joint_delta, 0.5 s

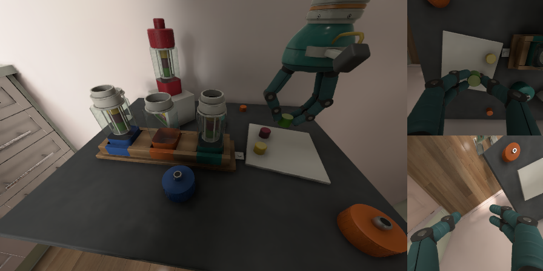R joints 79 92 -62 108 103 -89 -34, 415 -373 231, 2 3 -100, 35 94 4, 51, tips 0 -35 145, 12 34 147, -12 34 146. L joints 92 21 -76 74 86 -85 -8, 475 -50 96, 0 0 -100, -19 98 0, 18, tips 0 18 146, 12 -17 147, -12 -18 146. Torso joints 480. Base. Head 20 40. Camera 188 29 244, 72 26 -64, 34 -94 0

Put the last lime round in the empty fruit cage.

R501500500501500499501501t500500500i500501500m500500500 L552602570628566409543485t500496498i500504499m500503499 B500500500
